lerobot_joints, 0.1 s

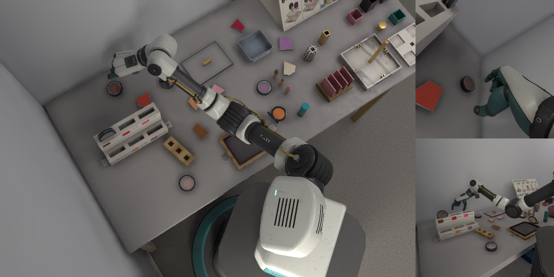R joints 49 22 76 43 -73 -49, 689 -335 71, 36 -7 -93, 72 65 23, 46, tips 15 5 124, 15 88 125, 6 44 74, -10 40 66, -22 39 59. Torso joints 267. Base. Camera 217 169 1485, 8 -27 -96, -93 -37 3
{"j1.pos": 49.1, "j2.pos": 21.6, "j3.pos": 76.0, "j4.pos": 43.3, "j5.pos": -73.3, "j6.pos": -48.6, "grip.pos": 48, "thumb_x.pos": 14.8, "thumb_y.pos": 5.2, "thumb_z.pos": 124.4, "index_x.pos": 15.1, "index_y.pos": 88.0, "index_z.pos": 125.3, "middle_x.pos": 6.0, "middle_y.pos": 43.6, "middle_z.pos": 74.2, "ring_x.pos": -9.9, "ring_y.pos": 39.9, "ring_z.pos": 66.1, "little_x.pos": -21.7, "little_y.pos": 39.0, "little_z.pos": 59.2, "t1.pos": 267.2, "forward.pos": 0.0, "left.pos": 0.0, "turn_left.pos": 0.0}

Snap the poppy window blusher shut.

{"j1.pos": 47.3, "j2.pos": 21.6, "j3.pos": 77.2, "j4.pos": 43.8, "j5.pos": -72.7, "j6.pos": -58.8, "grip.pos": 47, "thumb_x.pos": 14.8, "thumb_y.pos": 5.2, "thumb_z.pos": 124.4, "index_x.pos": 15.6, "index_y.pos": 87.8, "index_z.pos": 125.3, "middle_x.pos": 6.0, "middle_y.pos": 43.8, "middle_z.pos": 74.0, "ring_x.pos": -10.0, "ring_y.pos": 39.9, "ring_z.pos": 66.3, "little_x.pos": -21.5, "little_y.pos": 39.1, "little_z.pos": 58.8, "t1.pos": 267.2, "forward.pos": 0.0, "left.pos": 0.0, "turn_left.pos": 0.0}
